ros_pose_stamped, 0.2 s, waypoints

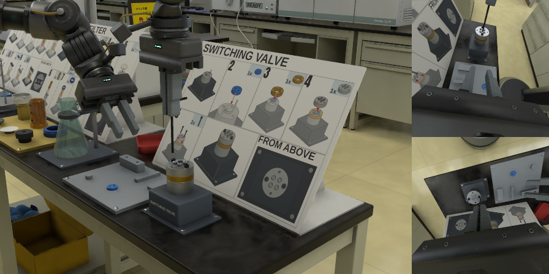R 593 -29 196, 0 0 -100, -18 98 0, 3. L 569 112 124, 7 -78 -62, -100 -9 0, 24. Base. Camera 194 -764 423, 51 80 -32, 84 -54 0
right_pose: {position: {x: 0.5931, y: -0.0295, z: 0.1961}, orientation: {x: -0.091, y: 0.996, z: 0.001, w: 0.001}}
right_gripper: {position: 0.0032}
left_pose: {position: {x: 0.5693, y: 0.1121, z: 0.1236}, orientation: {x: 0.666, y: -0.607, z: 0.320, w: 0.292}}
left_gripper: {position: 0.0243}
base: {forward: 0.0000, left: 0.0000, turn_left: 0.000}

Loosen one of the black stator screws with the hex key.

right_pose: {position: {x: 0.5925, y: -0.0314, z: 0.1909}, orientation: {x: -0.091, y: 0.996, z: 0.001, w: 0.001}}
right_gripper: {position: 0.0001}
left_pose: {position: {x: 0.5692, y: 0.1123, z: 0.1236}, orientation: {x: 0.666, y: -0.607, z: 0.320, w: 0.292}}
base: {forward: 0.0001, left: 0.0000, turn_left: 0.000}
